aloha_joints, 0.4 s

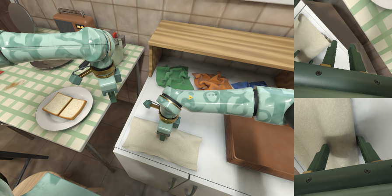R joints 94 3 -112 89 -122 80 -24, 443 31 14, -1 0 -100, 100 0 -1, 62. L joints 97 58 -90 121 118 -106 45, 451 249 151, 0 1 -100, 79 62 0, 26. Torso joints 220. Base. Head 19 52. Camera 191 24 546, 59 20 -79, 32 -95 0
[1.698, 1.012, -1.570, 2.107, 2.055, -1.849, 0.779, 0.23, 1.647, 0.059, -1.951, 1.551, -2.128, 1.400, -0.415, 0.57, 0.220, 0.000, 0.000, 0.000, 0.324, 0.905]

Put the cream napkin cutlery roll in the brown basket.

[1.698, 1.012, -1.570, 2.108, 2.055, -1.849, 0.779, 0.23, 1.646, 0.059, -1.951, 1.549, -2.126, 1.400, -0.417, 0.53, 0.220, 0.000, 0.000, 0.000, 0.324, 0.905]
